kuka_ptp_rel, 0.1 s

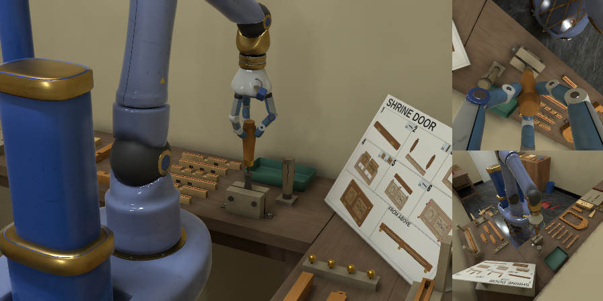R joints -2 5 -9 116 2 58 -108, 420 -39 208, 0 1 -100, -17 98 1, 25, tips 0 -18 146, 17 10 146, -20 12 146. Torso joints 466. Base. Camera -808 -655 723, 81 45 -38, 49 -87 1

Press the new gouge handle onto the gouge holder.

PTP_REL {A1 0.03, A2 0.23, A3 0.01, A4 0.28, A5 0.05, A6 -0.51, A7 -0.06}
GRIP(9.6)
